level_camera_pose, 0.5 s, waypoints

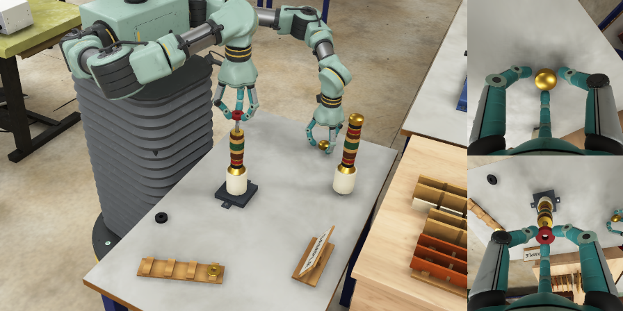R 13 619 983, 0 100 0, 94 0 34, 27, tips 0 -21 146, 19 11 145, -19 11 145. L 294 872 1202, 0 100 0, 77 0 64, 50, tips 0 33 146, 29 -17 147, -28 -16 147. Base. Camera 888, 0 61 79, 100 -1 0
R503655496500600500594500534027t500500500i500500500m500500500 L573718550500600500577500564050t500500500i500500500m500500500 B500500500

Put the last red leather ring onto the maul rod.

R503663496500600500594500534012t500514494i482490491m517490491
